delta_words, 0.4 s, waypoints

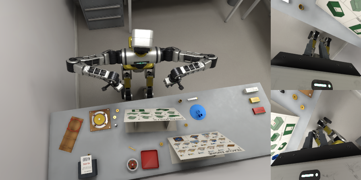R -123 1105 435, 0 100 1, -75 0 66, 22. L 276 1106 468, 0 100 0, -94 0 -33, 22. Base. Camera 1329, 1 93 36, 100 -2 0

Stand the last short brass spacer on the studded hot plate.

R left 1 away 1 tipaway 0 L left 1 near 1 tipaway 0 B500500548
